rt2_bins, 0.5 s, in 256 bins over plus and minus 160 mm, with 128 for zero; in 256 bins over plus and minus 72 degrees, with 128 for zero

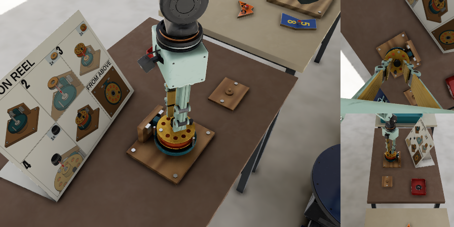R 623 -642 134, 0 0 -100, -61 -79 0, 38. Camera 1066 -364 760, -54 -36 -76, -56 83 1

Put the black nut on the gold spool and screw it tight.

0 128 128 128 128 128 176 200
